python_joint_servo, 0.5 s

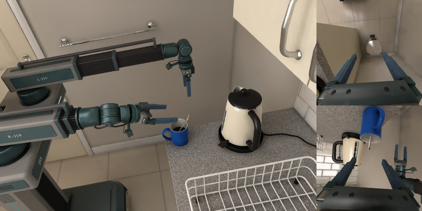R joints 4 5 5 38 -35 -44, 662 -131 181, 84 29 -45, -33 94 0, 80. L joints 0 151 191 0 -90 0, 793 170 50, 0 0 -100, 0 100 0, 80. Torso joints 710. Camera 622 -814 801, 1 77 -64, 98 -12 -14
right.servo_j([0.074, 0.005, 0.005, 0.666, -0.613, -0.767])
right.gripper.move(0.080)
left.servo_j([0.000, 0.151, 0.191, 0.000, -1.572, 0.000])
left.gripper.move(0.080)
torso.move(0.710)

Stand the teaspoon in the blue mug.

finish()
